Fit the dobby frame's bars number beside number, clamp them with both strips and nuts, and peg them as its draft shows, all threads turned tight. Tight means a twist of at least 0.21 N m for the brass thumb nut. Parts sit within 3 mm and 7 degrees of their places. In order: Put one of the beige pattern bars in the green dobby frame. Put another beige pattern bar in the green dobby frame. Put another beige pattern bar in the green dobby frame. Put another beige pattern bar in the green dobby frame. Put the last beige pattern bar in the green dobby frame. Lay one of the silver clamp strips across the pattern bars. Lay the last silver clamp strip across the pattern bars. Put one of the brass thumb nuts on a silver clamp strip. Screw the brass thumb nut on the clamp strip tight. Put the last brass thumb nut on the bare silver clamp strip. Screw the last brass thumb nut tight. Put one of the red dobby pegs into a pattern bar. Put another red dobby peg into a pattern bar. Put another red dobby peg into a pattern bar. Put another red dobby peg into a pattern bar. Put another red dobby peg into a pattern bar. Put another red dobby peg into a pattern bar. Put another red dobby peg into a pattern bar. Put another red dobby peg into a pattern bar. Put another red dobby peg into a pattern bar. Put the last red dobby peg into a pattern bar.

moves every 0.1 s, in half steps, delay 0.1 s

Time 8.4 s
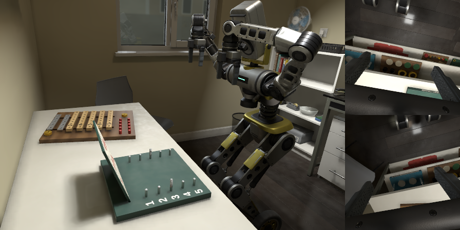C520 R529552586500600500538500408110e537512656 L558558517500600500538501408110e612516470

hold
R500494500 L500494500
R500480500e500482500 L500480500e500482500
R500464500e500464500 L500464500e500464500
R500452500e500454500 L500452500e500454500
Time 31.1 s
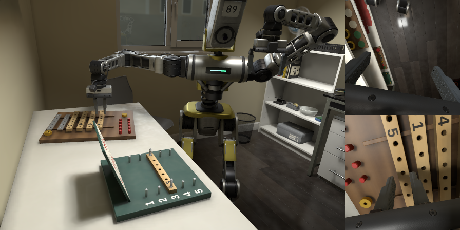C520 R415606528500600500402500480027e434550597 L590544493499600500600501497110e654502524

hold
hold
R498518500500500500505
R498538500
R500544500
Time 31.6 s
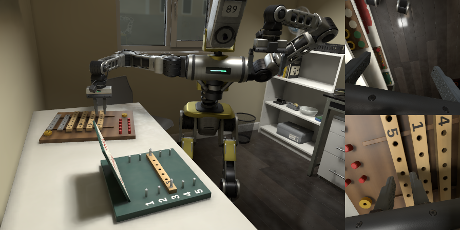C520 R415608528500600500402500480032e433550597 L590544493499600500600501497110e654502524

R500536500
R500520500
hold
hold
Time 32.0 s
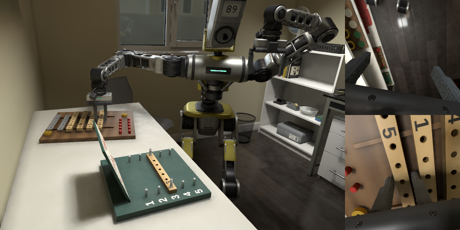C520 R415615528500600500402500480032e433550597 L590544493499600500600501497110e654502524

hold
R500500500500500500468
hold
hold
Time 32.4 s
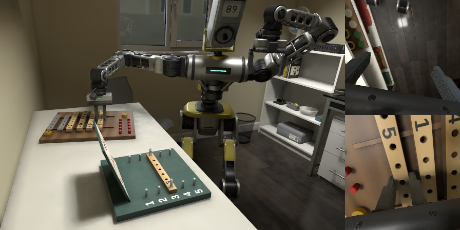C520 R415615528500600500402500480023e433550597 L590544493499600500600501497110e654502524

hold
R500488500
R500464500e502506502
R510442490
R531430468500498500500
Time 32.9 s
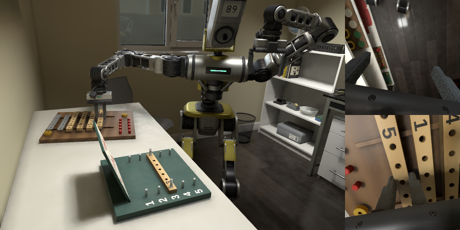C520 R415611528500600500402500480023e433550597 L590544493499600500600501497110e654502524

R555442446500496500500
R569472429500496500500
R576494420500496498500
R581500417500494498500
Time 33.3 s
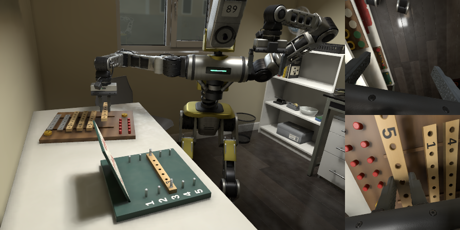C520 R427600515500600500403500477023e428549585 L590544493499600500600501497110e654502524

R581500419500494500500
R581500419
R579500419498496500500
R579500417498494500500
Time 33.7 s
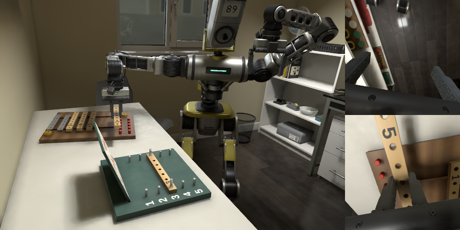C520 R445600498500600501403500474023e423550564 L590544493500600500600500497110e654502524

R581500417498494500500
R581500419500494500500
R579500419500494500500e522502390 Le498500500
R579500419e531498392
